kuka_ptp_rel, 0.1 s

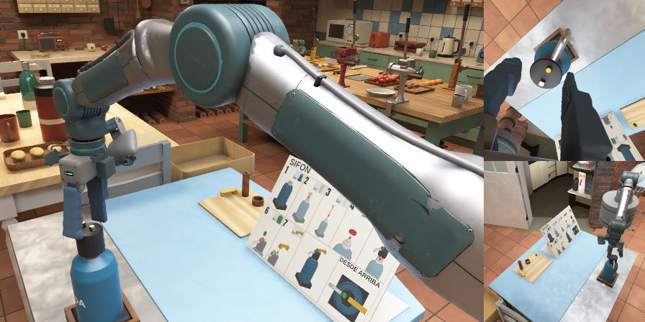R joints 65 59 55 0 65 155, 340 -664 1066, 1 0 -100, -65 -76 0, 64. Torso joints 332. Base. Camera 359 76 1496, -38 -83 -40, -91 41 3

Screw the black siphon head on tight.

PTP_REL {A1 -0.31, A2 0.88, A3 -1.81, A4 0.06, A5 0.96, A6 -11.06}
